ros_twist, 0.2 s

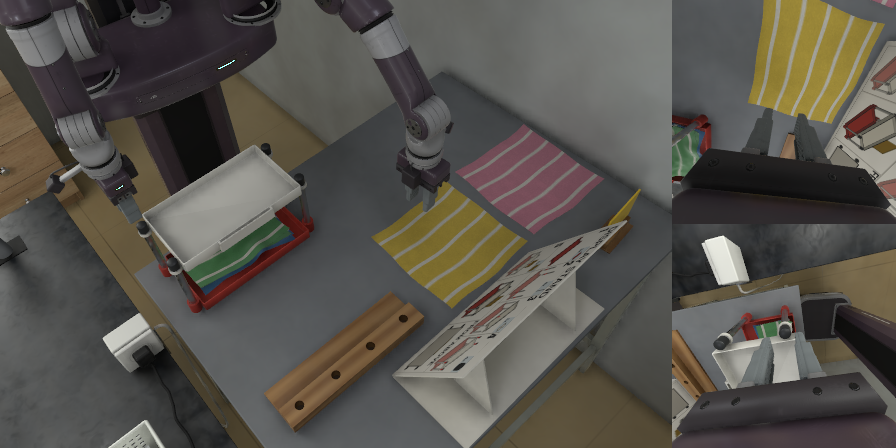R 299 -245 240, 0 0 -100, -99 -12 0, 32. L 571 266 169, -1 -1 -100, 98 21 -1, 32. Base. Camera 1164 -240 1122, -54 28 -80, 54 84 -8

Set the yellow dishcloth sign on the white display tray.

right_twist: {linear: {x: 0.001, y: 0.002, z: 0.000}, angular: {x: 0.00, y: 0.00, z: 0.00}}
right_gripper: {position: 0.032}
left_twist: {linear: {x: 0.016, y: 0.012, z: -0.008}, angular: {x: 0.00, y: 0.00, z: 0.00}}
left_gripper: {position: 0.032}
cmd_vel: {linear: {x: 0.000, y: 0.000}, angular: {z: 0.00}}
